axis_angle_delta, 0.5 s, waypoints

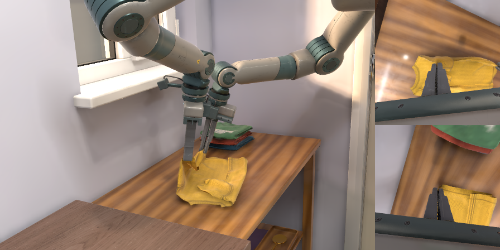R 562 101 828, 26 14 -95, -79 -54 -30, 3. L 426 298 891, 19 2 -98, 71 -69 13, 2. Base. Camera -388 1035 1285, 71 -65 -27, -68 -73 -5

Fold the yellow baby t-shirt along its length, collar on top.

right position: -1.7 -1.2 0.1; rotation: 0.66 -0.75 -0.09 8.3; gripper: 0.2
left position: -5.1 -3.3 -2.0; rotation: -0.71 -0.27 0.65 10.4; gripper: 0.0
base: 0.0 0.0 0.0
